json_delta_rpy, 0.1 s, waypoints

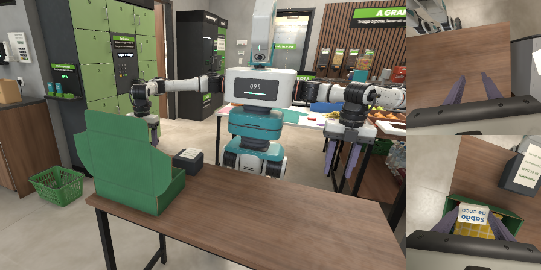R 496 -385 135, 2 0 -100, -17 98 0, 85. L 427 352 192, 0 0 -100, -2 100 0, 50. Base. Camera 1186 205 558, -85 -38 -36, -42 91 2

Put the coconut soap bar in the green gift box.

{"right": {"position": {"x": 20.4, "y": 5.7, "z": -0.1}, "rotation": {"roll": -0.3, "pitch": -0.3, "yaw": 1.9}, "grip": 0.63}, "left": {"position": {"x": -0.7, "y": -0.4, "z": 0.2}}, "base": {"forward": 0.1, "left": 0.0, "turn_left": 0.0}}
